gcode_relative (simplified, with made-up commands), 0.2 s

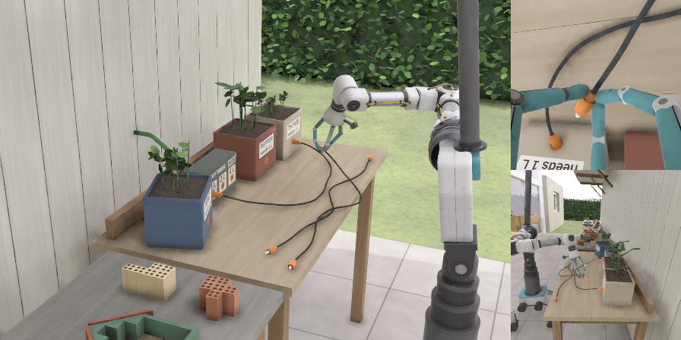R 525 -580 906, 29 -24 -93, 71 70 5, 7, tips 0 -15 199, 2 4 198, -7 7 197. Base. Camera 123 1872 1871, 24 -89 -39, -96 -27 1

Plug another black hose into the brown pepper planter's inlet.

G91 G1 X24.6 Y27.7 Z-0.6 A-0.4 B-0.3 C8.3 S0.3
